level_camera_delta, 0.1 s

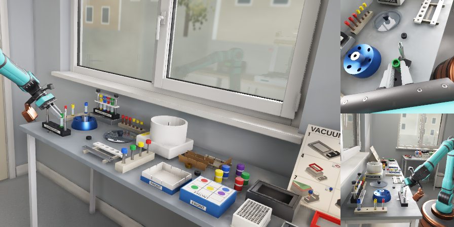R -523 436 1361, 71 70 -1, -1 0 -100, 17. Camera 533, 3 26 97, 99 -10 0

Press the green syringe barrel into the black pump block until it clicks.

R501503500500500500484
